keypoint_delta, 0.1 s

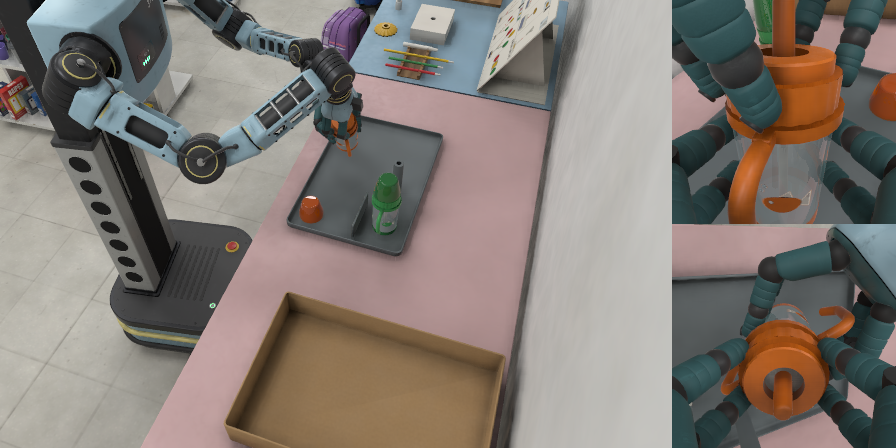R 7 887 1038, 9 91 40, 36 -40 84, 43, tips 19 -30 131, 19 29 131, -19 30 131, -19 -29 131. L 10 939 1064, 42 46 -79, -91 24 -34, 51, tips 19 33 131, 19 -35 131, -19 -33 131, -19 32 131. Base. Camera 1060, -1 77 64, 100 1 0

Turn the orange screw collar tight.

R500500500505494512496506487t500509498i500485497m500485497r500514497 L498501500517495505490501496t500471492i500547478m500546478r500456479 B500500500
